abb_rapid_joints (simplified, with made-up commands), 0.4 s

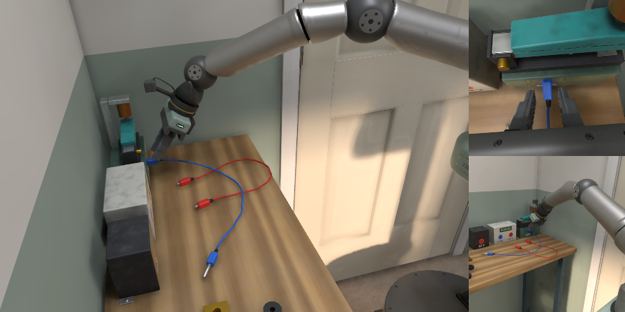R joints 23 66 2 49 19 35 -37, 822 -264 886, 57 1 -82, 2 -100 0, 30. Torso joints 509. Camera 798 536 1351, -17 -83 -54, -97 24 -5
MoveAbsJ [23.0,65.6,2.3,48.5,19.4,34.8,-36.5], v10, fine, tool0;
g_MoveTo 29.8;
Set_torso [508.6];

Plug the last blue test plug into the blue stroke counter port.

MoveAbsJ [25.1,57.3,11.2,63.5,19.1,31.7,-49.4], v300, fine, tool0;
